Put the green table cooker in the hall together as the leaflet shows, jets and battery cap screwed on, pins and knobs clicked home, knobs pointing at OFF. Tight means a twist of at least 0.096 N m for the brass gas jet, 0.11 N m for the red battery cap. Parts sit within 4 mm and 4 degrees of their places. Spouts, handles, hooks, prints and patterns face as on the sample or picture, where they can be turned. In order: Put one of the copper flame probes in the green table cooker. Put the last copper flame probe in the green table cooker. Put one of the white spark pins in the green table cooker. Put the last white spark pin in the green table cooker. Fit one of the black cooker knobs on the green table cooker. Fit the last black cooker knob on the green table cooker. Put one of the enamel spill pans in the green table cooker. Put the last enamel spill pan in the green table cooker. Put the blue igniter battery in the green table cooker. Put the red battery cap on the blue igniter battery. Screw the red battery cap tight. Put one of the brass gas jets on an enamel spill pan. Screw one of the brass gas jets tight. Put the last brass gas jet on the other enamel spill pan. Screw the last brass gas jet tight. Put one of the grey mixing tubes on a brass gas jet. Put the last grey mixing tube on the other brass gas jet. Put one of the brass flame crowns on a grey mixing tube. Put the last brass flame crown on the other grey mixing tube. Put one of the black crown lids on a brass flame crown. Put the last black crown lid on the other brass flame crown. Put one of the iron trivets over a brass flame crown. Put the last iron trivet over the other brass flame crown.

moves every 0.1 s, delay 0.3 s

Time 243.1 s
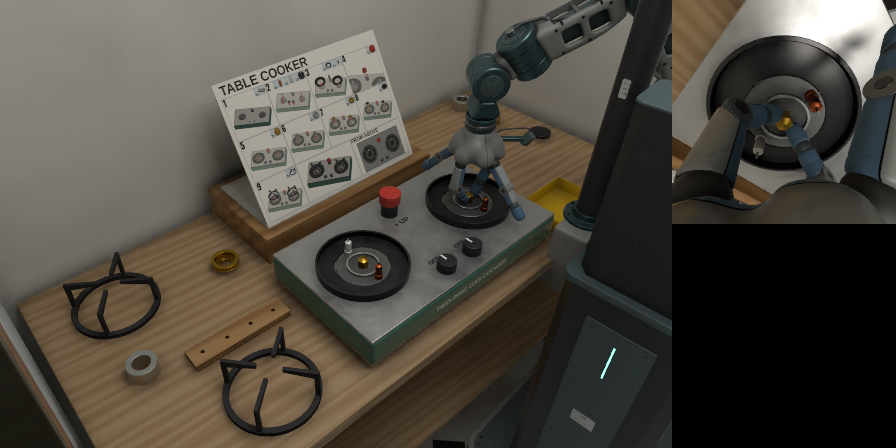C540 R566687495500600500419500442013t500485657i619500642m500516658r381500643e627582496

R500499501500536500500i493500505r507500505
R500499501500514500500i493500505r507500504
Rr507500504
Ri499500501r507500504
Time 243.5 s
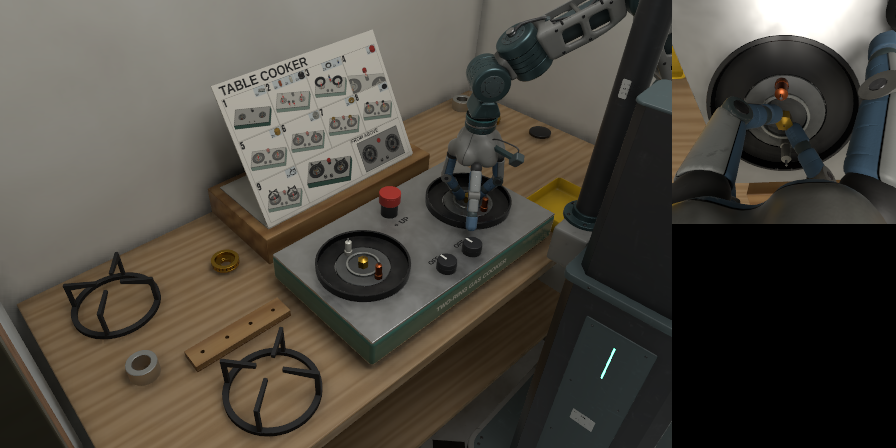C540 R566687495500600501401500514013t500484657i612500648m500516658r388500647e627582496

Ri503500498r507500504
R501499501500499500500t500506497i502500499m500490495r502500501
R500499501500497500500t500501500i499500500m500501500r496500498
R500499501500484500500t500498500i498500501m500502500r495500497
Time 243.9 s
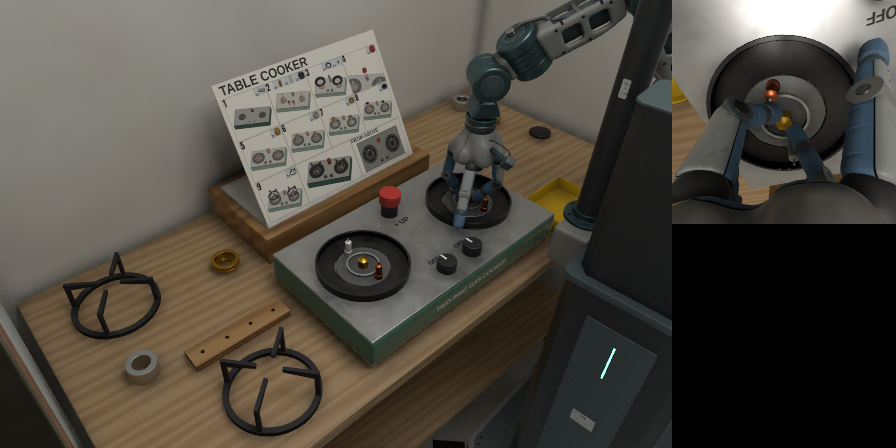C540 R566687495500600500407500536013t500484657i605500653m500516658r397500653e627582496

R500499500500463500500t500496500i499500501m500504500
R500500500500448500500t500493499i505500497m500507499r493500496
R500500500500443500500t500493500i512500492m500506500r487500492
R501500500500443500500t500496500i509500494m500504500r486500490
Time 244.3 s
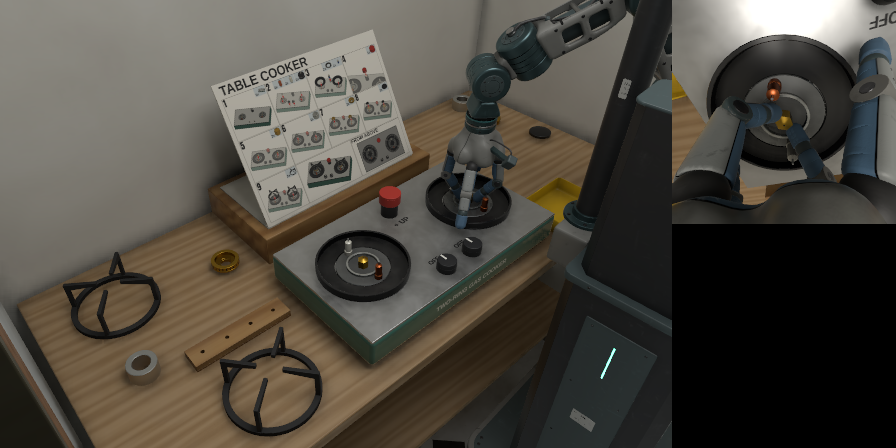C540 R566686495500600500404500527016t500483658i606500652m500518658r397500653e627582497

R501500500500443500500i512500490m500501500r488500491
R500500500500443500500i509500492r492500494
R500500499501443500500i506500495r494500495
R500500499501443500500i504500496
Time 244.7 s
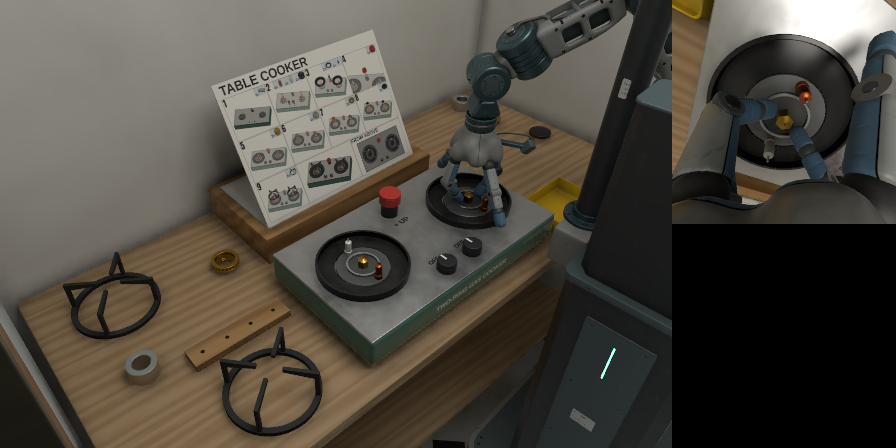C540 R566686495500600500412500452029t500476657i614500647m500524658r386500646e627582497

R500500499500443500500
R500500500500455500500i502500498
R500500501500477500500r499500499
hold
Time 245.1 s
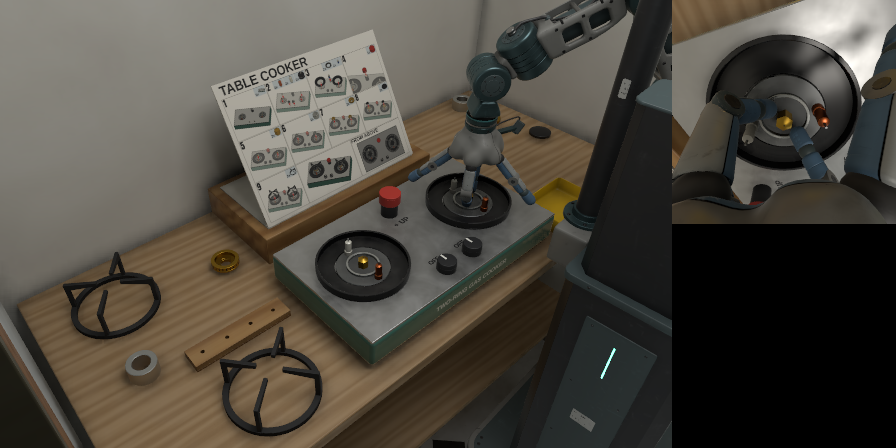C540 R566686495500600500475500403029t500476657i622500640m500524657r377500640e627582497

hold
hold
R501500499501495500500t500504500m500495500
R501500499501491500500
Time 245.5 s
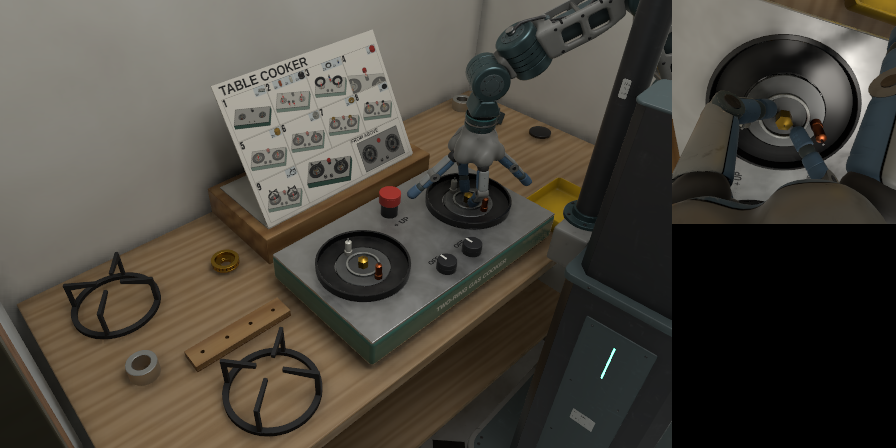C540 R566686495500600500516500401029t500476657i624500638m500524657r376500639e627582497

R500500500500493500500t500504500m500495500
R500500500500501500500t500505500m500495500
R500500500500524500500m500495500
R500500500500546500500t500505500m500499500
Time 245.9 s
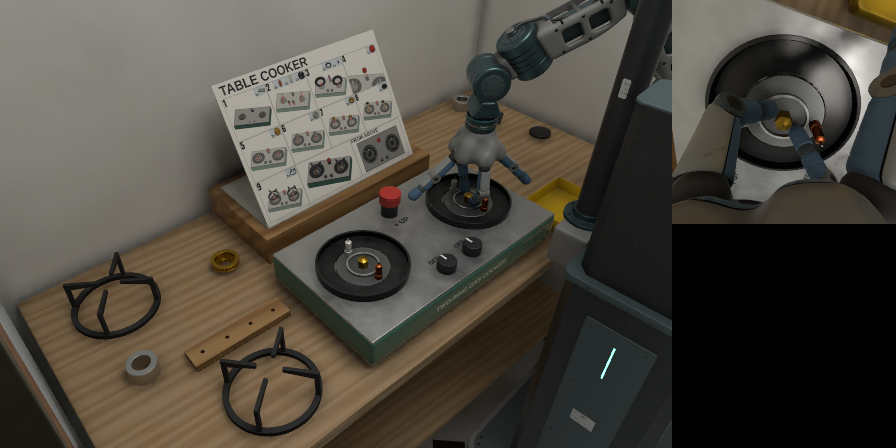C540 R566686495500600500522501403023t500478657i624500638m500521658r376500638e627582496

R500500500500558500500t500501500m500498499
R500500500500561500500t500504497i498500502m500491495r501500501
R500500500500561500500t500508495i493500506m500483491r504500504
R500500500500561500500t500511494m500480489r507500506
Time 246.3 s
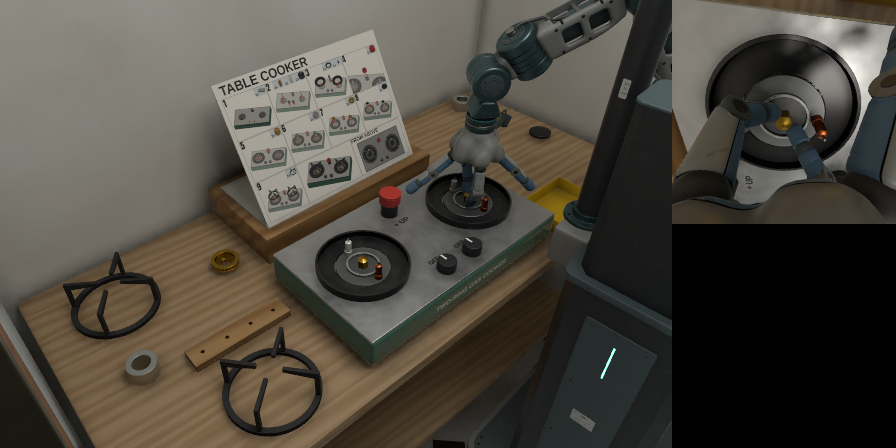C540 R566686495500600500492500400016t500483658i624500638m500518658r376500638e627582497

R500499500500561500500i493500506r507500506
R500499501500560500500i493500505m500482490r507500506
R500499501500560501500i493500505r507500505
R501499500500557501500i493500505r507500505
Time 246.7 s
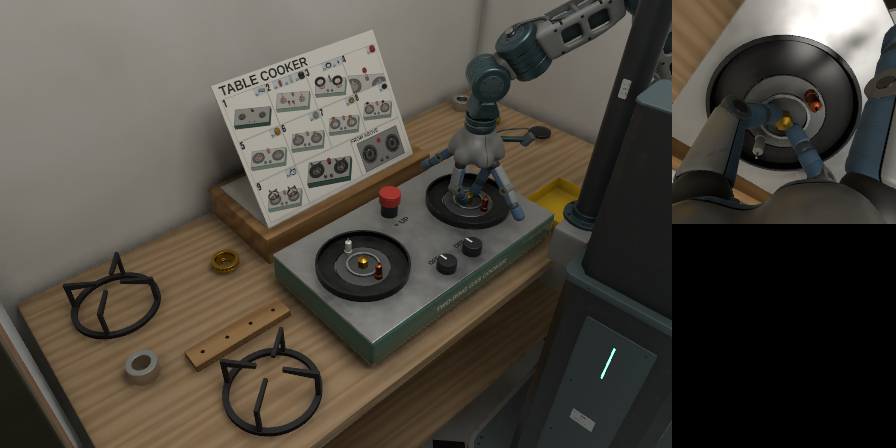C540 R566687495500600501418500442014t500484656i619500642m500516657r379500641e626582496

R501499500500537500500i493500505r506500504
R500499501499514500500i493500505r507500504
Ri493500504r506500504
Ri496500502r506500503
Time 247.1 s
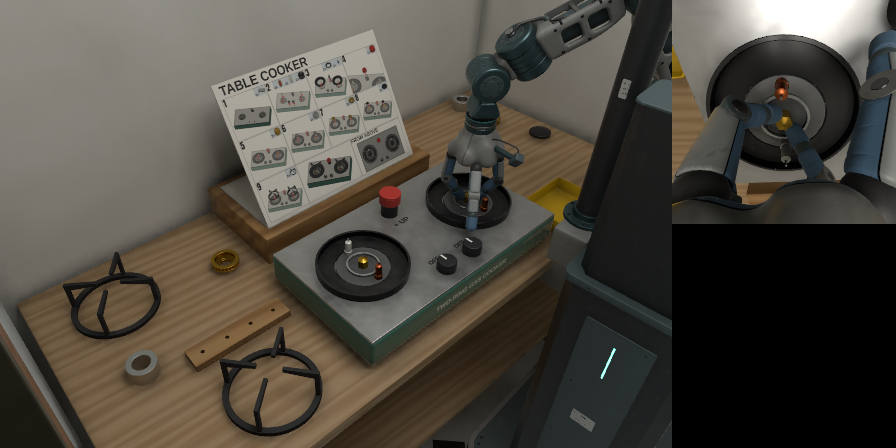C540 R566687495500600501403500523013t500484656i612500648m500516657r388500648e626582496

Rr505500503
R500499500500499500500t500505498i501500500m500491496r501500501
R500499500500497500500t500501500i502500499m500501500r497500498
R500499500500487500500t500498500m500502500
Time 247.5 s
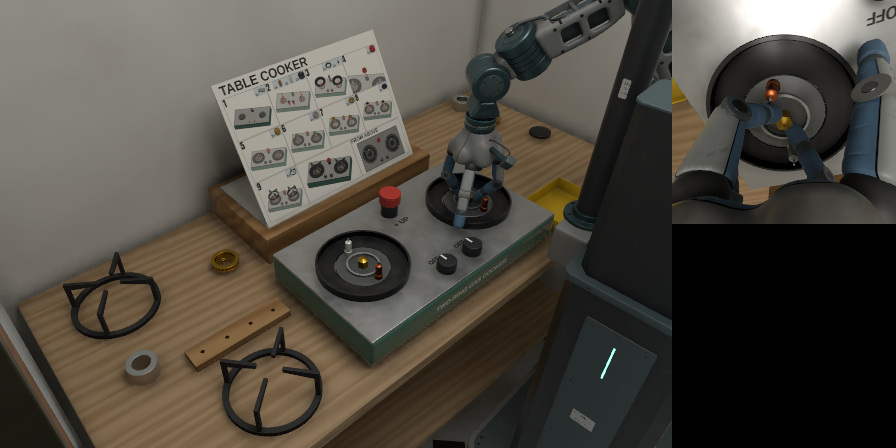C540 R566687495500600500406500535013t500484656i604500653m500516657r395500652e626582497

R500499500500470500500t500496500m500504500
R500500500500458500500t500494500i506500496m500506500r494500496
R501500500500454500500t500494500i512500492r488500492
R501500500500453500500t500497500i513500491r487500491
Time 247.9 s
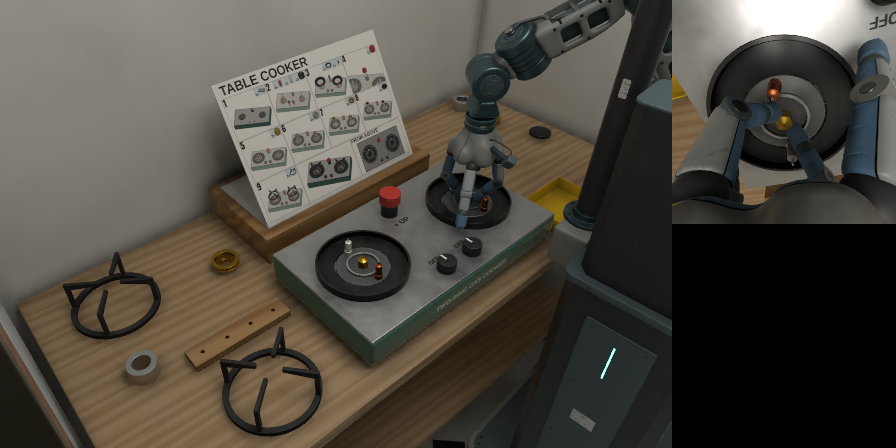C540 R566687495500600500404500528016t500483657i605500653m500518658r395500652e626582497

R500500500500453500500i511500491r488500491
R500500500501463500500i508500494r492500493
R500500500501481500500i506500495
Ri504500496r497500497
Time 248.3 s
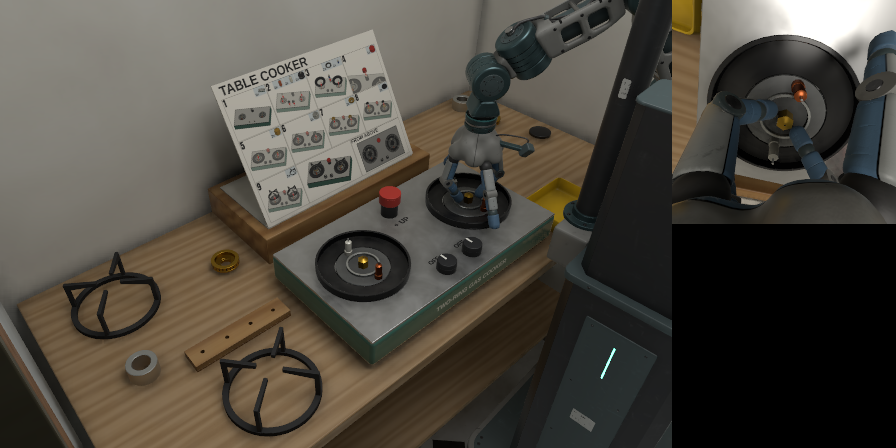C540 R566686495500600500406500466028t500476657i615500646m500523658r385500646e626582497

Rt500500501
hold
R500500499500499500500t500504500m500495500
R500500499500492500500t500505500
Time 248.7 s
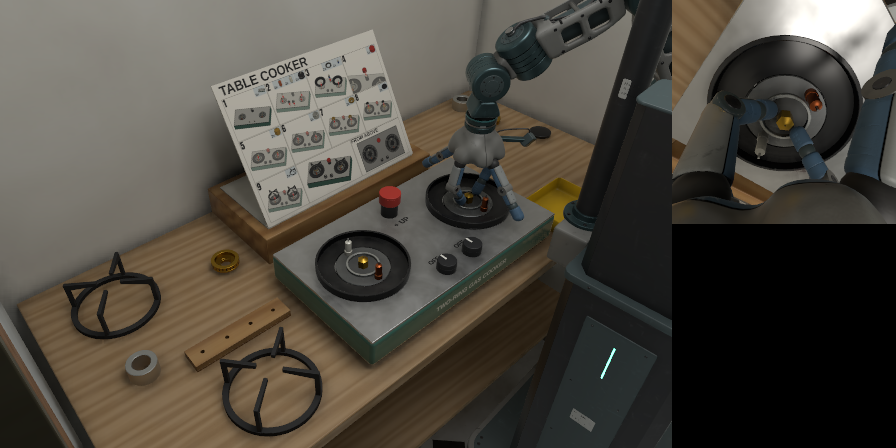C540 R566687495500600500423500436028t500477657i622500640m500524658r377500639e626582497

R500500500500485500500t500505500m500495500
R500500500500488500500t500505500m500495500
Rt500505500m500495500
Rt500505500m500494500
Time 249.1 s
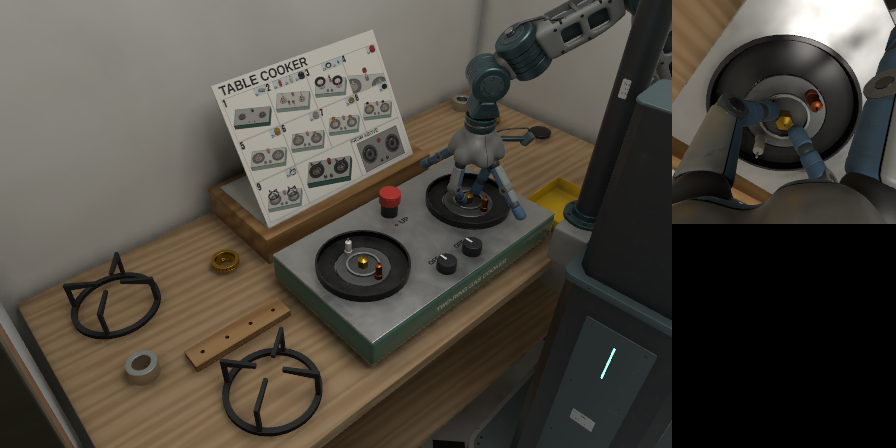C540 R566687495500600500426500433022t500480657i624500639m500521658r376500638e626582496

R501499500500504500500t500504497m500493496
R501500500500523500500t500512493i497500502m500481489r503500502
R500500500500544500500t500519487i494500505m500470479r506500505
R500500500500555500500t500520488i493500506m500468478r507500506
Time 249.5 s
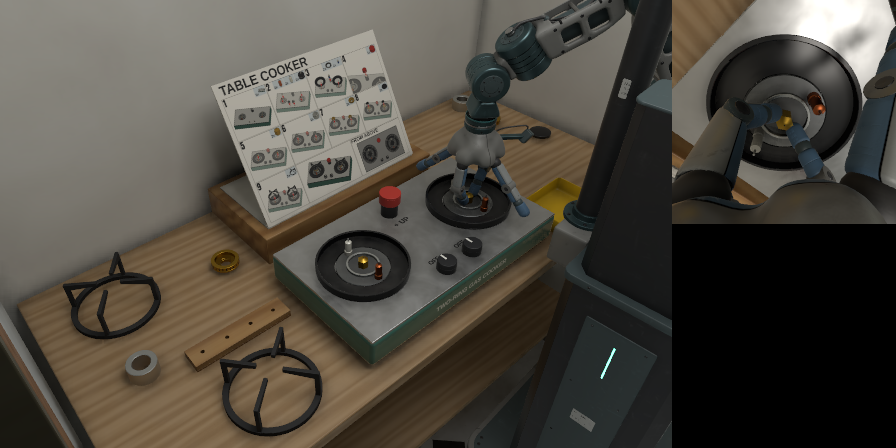C540 R566686495500600500433500426015t500484659i624500639m500517659r376500638e626582496

R500499500500555501500t500520488i493500505r507500505
R500499500500543501500i493500505r507500505
R500499500500529500500i493500505r507500505
R500499500500515500500i493500505r507500505
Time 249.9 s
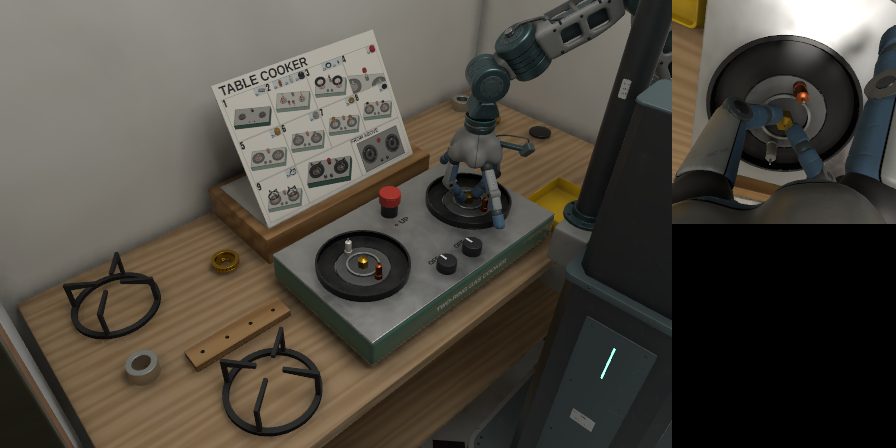C540 R566687495500600500402500478012t500485656i618500643m500516657r382500643e626582496

Ri493500505r507500505
Ri493500504r507500504
Ri493500504r507500504
Ri493500504r507500504
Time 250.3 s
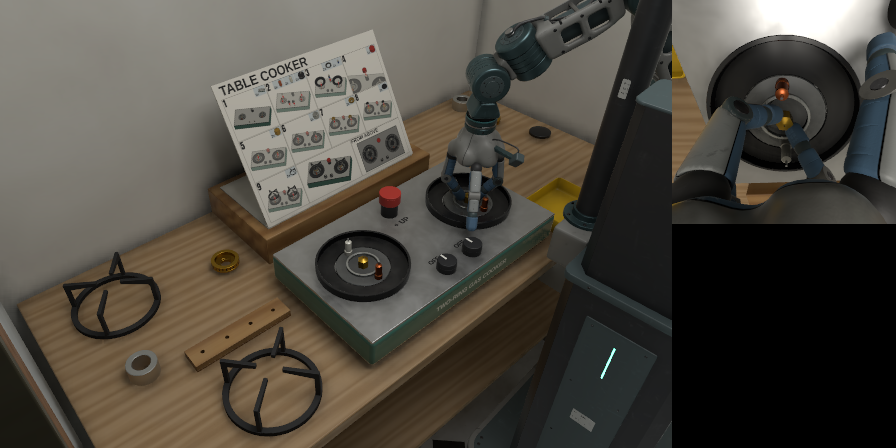C540 R566687495500600501401500514012t500485656i610500649m500516657r390500649e626581496

Ri493500503r507500504
hold
R500498500
hold
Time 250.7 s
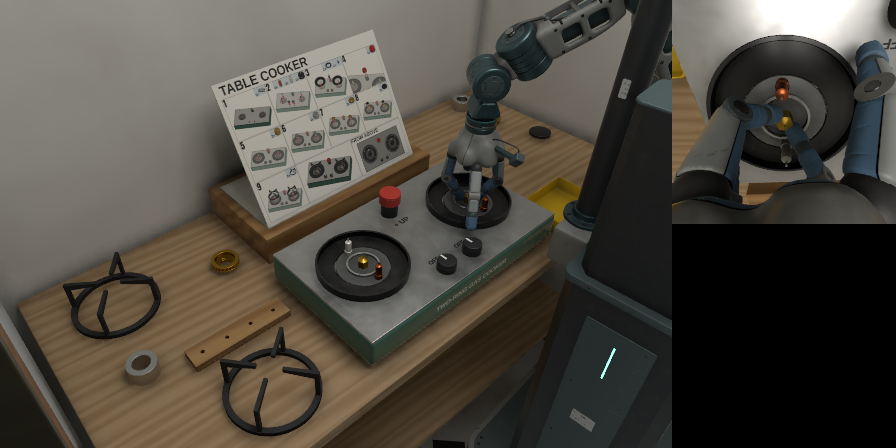C540 R566687495500600501401500514012t500485656i602500654m500516657r398500654e626581496

hold
R500498500500494500500t500515492m500475485
R500498501500489500500t500505498m500491496
R500498500500491500500t500499500m500501500
Rt500497500m500503500
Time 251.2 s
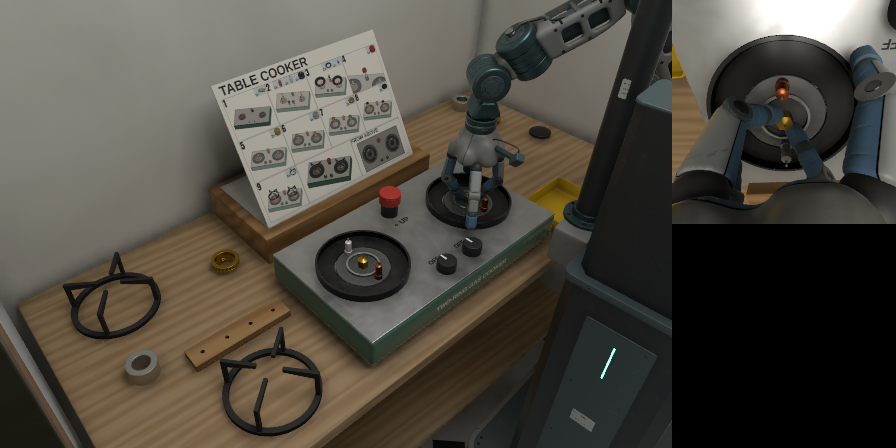C540 R566687495500600500401500513012t500485656i598500655m500516657r402500656e626581496

R500499500t500495499m500505499
R500498500t500493499i512500494m500507499r487500493
R500489500t500494500i515500492m500505500r482500489
R500478500t500497501i519500489r482500488
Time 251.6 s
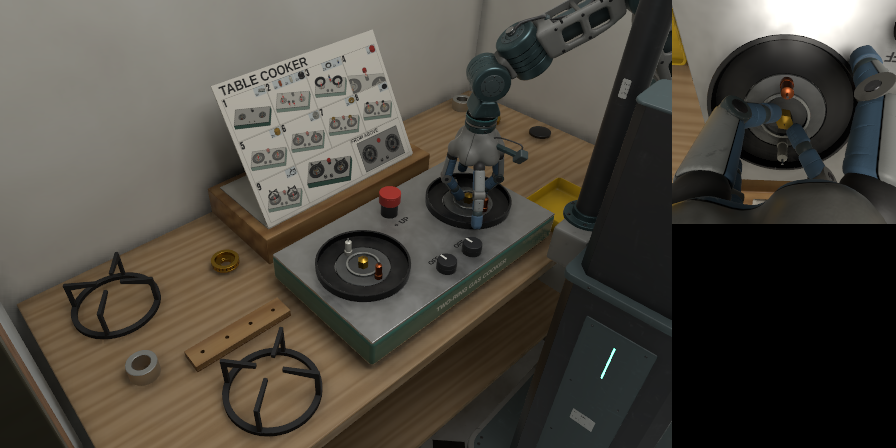C540 R566686495500600500400500502017t500482657i598500655m500518658r402500656e626581496

R501473500t500499501i514500490
R501475500i512500491r493500494
R500485500i507500493r493500494
Rr494500495
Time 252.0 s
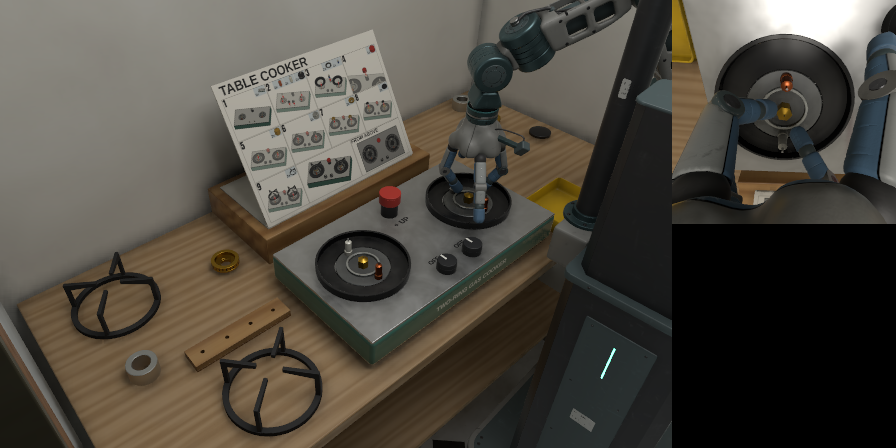C540 R566680495500600500400500502029t500476657i614500647m500524657r385500646e628580496

hold
Rr498500498
Ri501500499
hold
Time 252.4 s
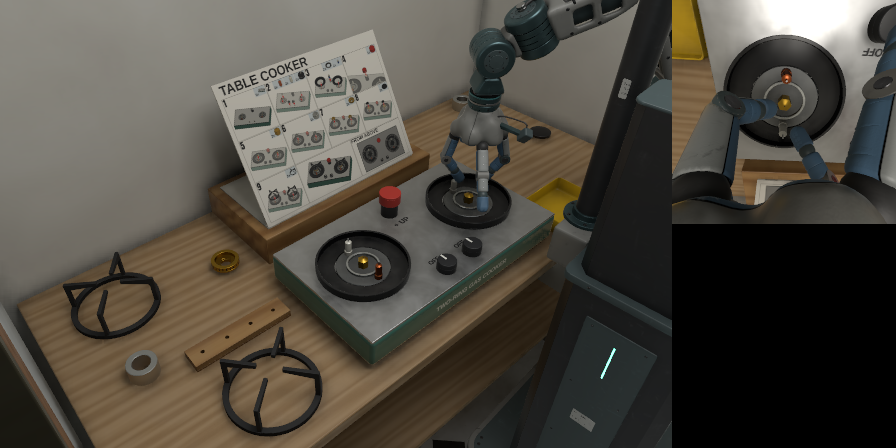C540 R566675495500600500400500502029t500476657i623500639m500524657r377500639e631578497

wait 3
Rt500497501i499500501m500504501r501500501
Rt500480506i492500507m500520506r508500507
Rt500455506i481500514m500545506r519500514
Rt500441500i474500517m500560500r526500517
Rt500450494i477500513m500552494r524500513
Ri485500507m500533493
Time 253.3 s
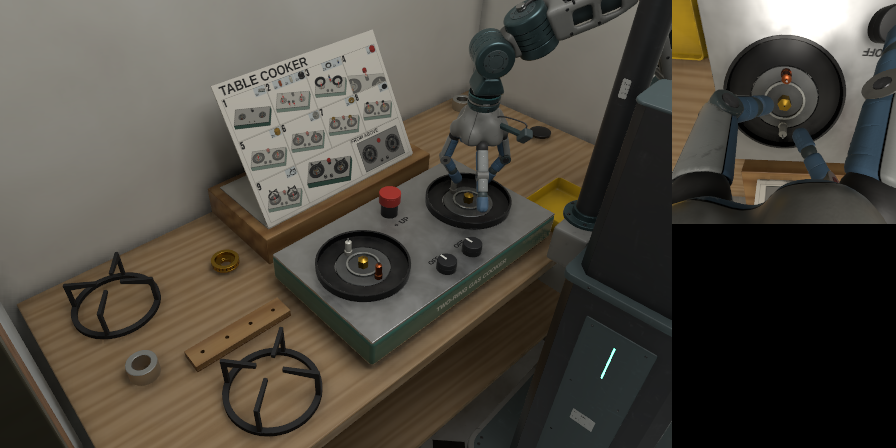C540 R566675495500600500400500502050t500465661i620500642m500534661r380500642e631578497

Rr507500503
Rt500497499
hold
R501500506t500512500i488500500m500488500r513500500
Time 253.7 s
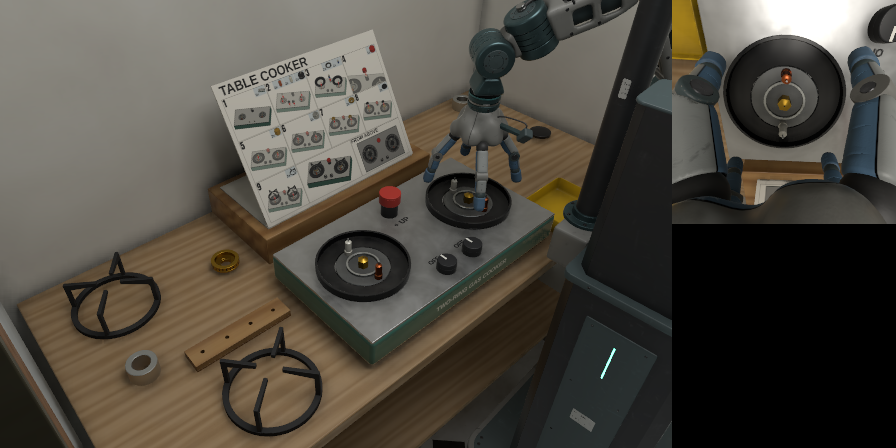C540 R566675495500600500400500502161t500408658i595500657m500590658r405500657e631578497

R503500517500501500500i488500500m500488500
R505500534501503501500t500511500i488500500m500489500r512500500
R507500550502505501500t500511499i489500499m500490499r511500499
R509500560503505501500t500511500i489500500m500489500r512500500
R510500564503505502500t500511500i489500500m500489500r512500500
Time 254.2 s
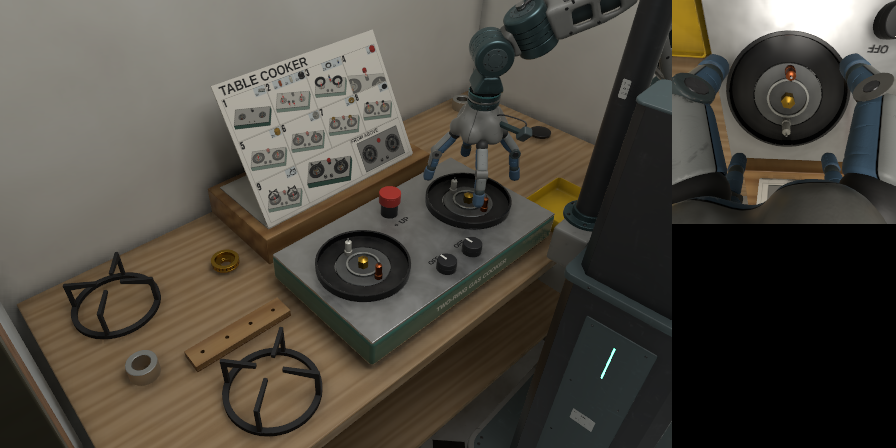C540 R566675498500600501400500503150t500416658i585500658m500585658r415500658e631578498

R510500565504505502500t500512500i488500500m500489500r512500500
R510500565504506502500t500512500i488500500m500489500r512500500
R510500565503506502500t500511500i488500500m500489500r512500500
R509500565503505502500t500512500i488500500m500489500r512500500e502511523
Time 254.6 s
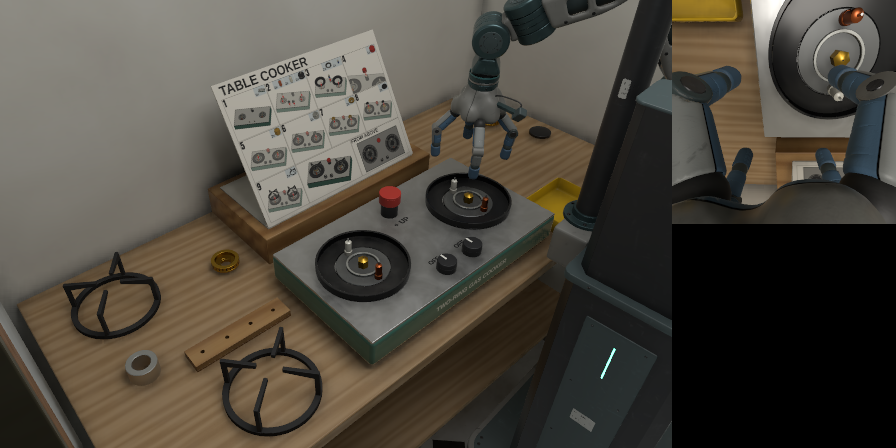C540 R570675521498600504400498509126t500429658i573500658m500573658r428500657e635579504

R510500565504505502500t500512500i488500500m500489500r512500500
R510500565504506502500t500512500i488500500m500488500r512500500
R509500565503506502500t500512500i488500500m500488500r512500500
R509500565503505502500t500505500i489500500m500488500r505500500
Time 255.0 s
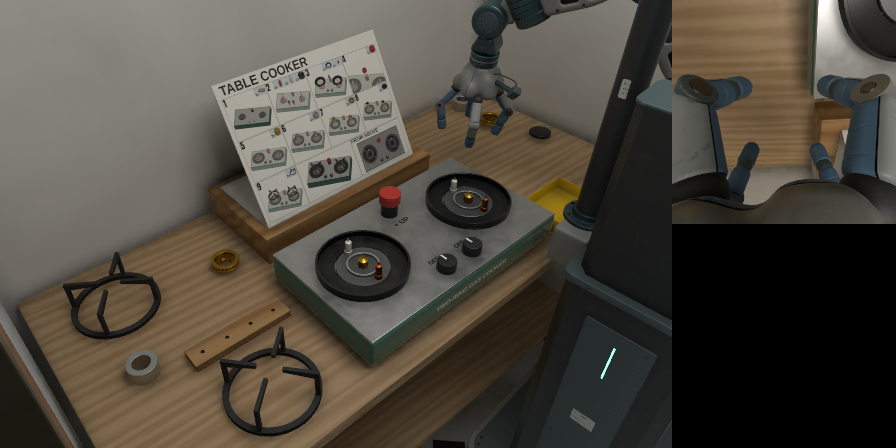C540 R574675549496600508402495517099t500443658i559500658m500561658r442500658e636582513

R509500564504505502500t500504500i495500500m500494500r505500500
R509499564504505502500t500502500i496500500m500494500r504500500
R508500564504506503500t500507498i492500498m500492498r510500498
R509501565503506503500t500501500i498500500m500498500r501500500
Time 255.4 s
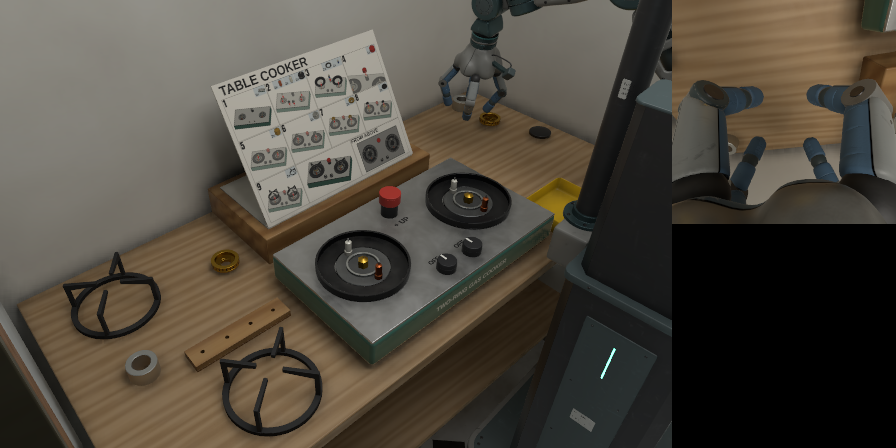C540 R578675576494599512403492524072t500457658i545500658m500547658r455500658e635588525

R509504565503505503500r501500500
R508508564504505503500r498500501
R507517559504505502500m500501500
R505528552503504502500
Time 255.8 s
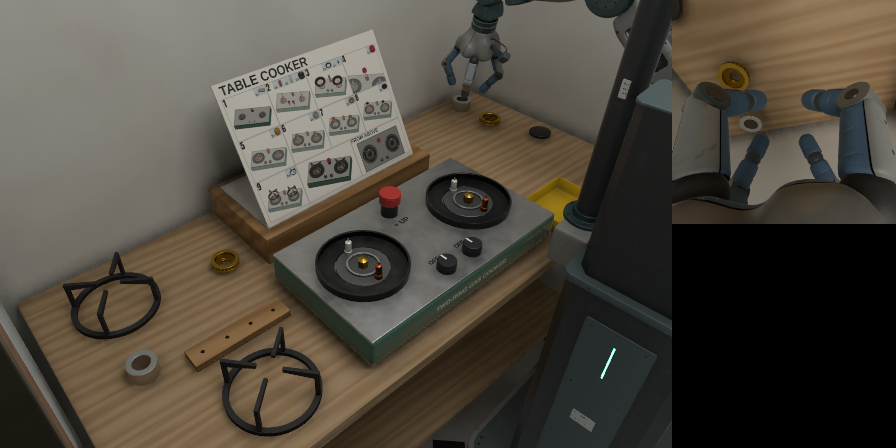C540 R582675603492598516406488532060t500461657i539500657m500540657r461500657e632597537

R503534538502503502500
R502532522
R499521508
R498509502
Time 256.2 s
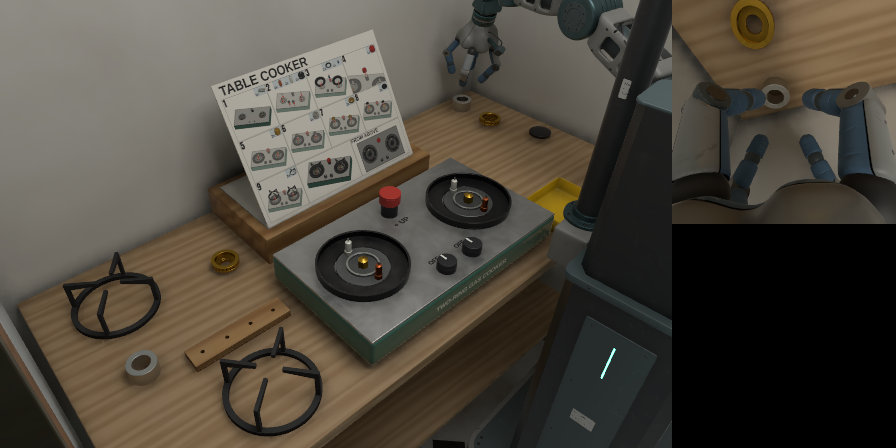C540 R586680625491598520408484537064t500459658i541500658m500542658r459500658e627616551

R498502501
R499500500501500500500
hold
hold
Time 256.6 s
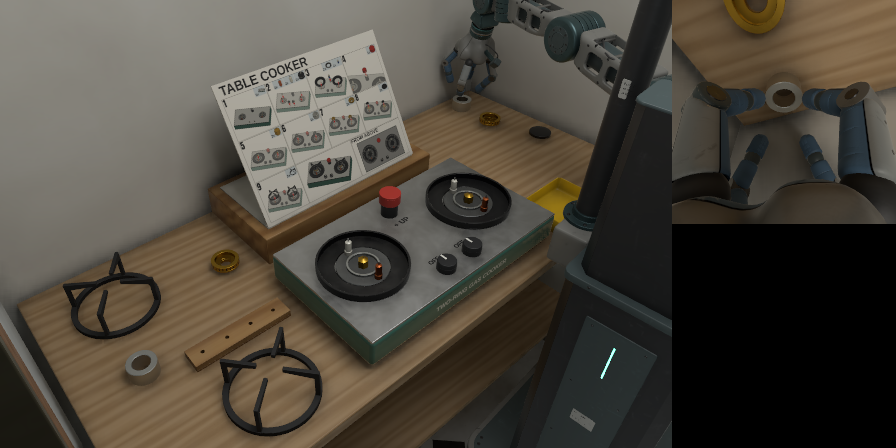C540 R587691633490597521409482538064t500459658i541500658m500542658r459500658e625627555

R500508500
R500516500
R501524499
R501525500
